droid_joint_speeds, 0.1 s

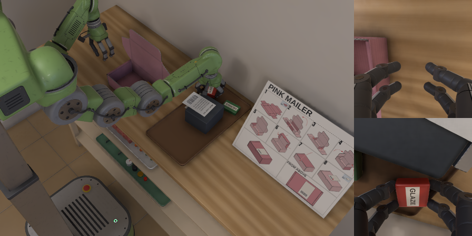R joints 4 42 7 46 157 99 26, 710 -203 885, 23 12 -97, -49 87 -1, 47, tips 18 -32 147, 18 31 147, -18 31 146, -18 -32 147. L joints 11 -12 61 69 117 164 10, 478 234 951, 0 -17 -98, 0 98 -17, 38, tips 18 27 147, 18 -27 146, -18 -27 146, -18 27 147. Torso joints 757. Base. Camera -137 -885 2110, 42 44 -80, 72 -69 0

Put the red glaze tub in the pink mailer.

[0.01, -0.15, 0.37, 0.28, -0.31, 0.67, -0.24, 0.74, 0.000, 0.000, 0.000, 0.000, 0.000, 0.000, 0.000, 0.000, 0.000, 0.000, 0.000, 0.000, 0.00, -0.01, 0.01, 0.01, 0.00, 0.00, 0.00, 0.70, 0.000, 0.000, 0.000, 0.000, 0.000, 0.000, 0.000, 0.000, 0.000, 0.000, 0.000, 0.000, 0.001, 0.000, 0.000, 0.00]
